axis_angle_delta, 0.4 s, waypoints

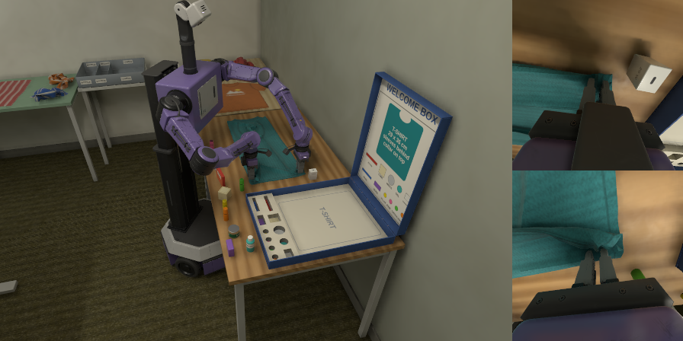R 367 -83 23, 0 0 -100, 54 -84 0, 13. L 585 51 21, 0 0 -100, 54 -84 0, 13. Base. Camera 832 -1353 1056, -26 76 -59, 95 32 0

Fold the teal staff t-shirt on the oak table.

right position: 0.5 -0.7 -0.4; rotation: 1.00 -0.03 0.06 0.5; gripper: 3.5
left position: 0.4 -0.8 -0.4; rotation: -0.44 -0.87 -0.24 0.1; gripper: 3.5
base: 0.0 0.0 0.0
